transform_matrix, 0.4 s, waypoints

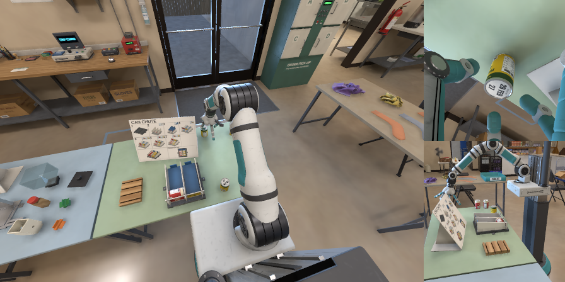R 741 -5 146, 28 -2 -96, 27 96 6, 65, tips 0 -41 147, 111 -36 131, 24 33 147, -24 32 146, -113 -37 129. Base. Camera 17 167 879, 61 -16 -77, -26 -97 0
matrix: -0.919 0.274 0.285 0.741 0.281 0.960 -0.017 -0.005 -0.278 0.064 -0.959 0.146; gripper: 0.065; thumb: 0.000 -0.041 0.147; index: 0.111 -0.036 0.131; middle: 0.024 0.033 0.147; ring: -0.024 0.032 0.146; little: -0.113 -0.037 0.129
base: 0.000 0.000 0.000

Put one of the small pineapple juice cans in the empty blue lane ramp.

matrix: -0.939 0.061 0.338 0.788 0.057 0.998 -0.022 0.024 -0.339 -0.002 -0.941 0.124; index: 0.113 -0.037 0.129; ring: -0.023 0.031 0.146
